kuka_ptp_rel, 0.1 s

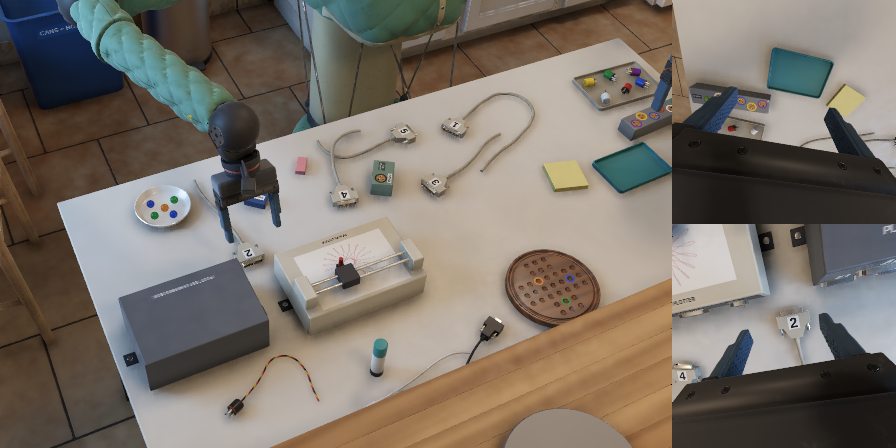R joints 91 92 -89 110 84 -74 19, 649 -667 85, 33 0 -95, 0 -100 0, 84. L joints 99 46 -87 101 98 -98 56, 781 216 201, 0 0 -100, 0 -100 0, 110. Torso joints 447. Camera 1604 -1053 1283, -57 33 -75, 46 89 5

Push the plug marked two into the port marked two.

R: PTP_REL {A1 -0.53, A2 0.18, A3 -0.29, A4 -0.20, A5 -0.02, A6 1.33, A7 -0.48}
